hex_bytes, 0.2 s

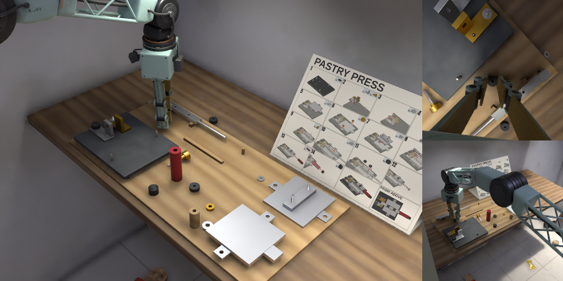R -138 805 1186, 0 100 0, 16 0 99, 25. Base. Camera 844, 0 60 80, 100 0 0

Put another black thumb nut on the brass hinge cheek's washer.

8417F6717800800800E8B800800800
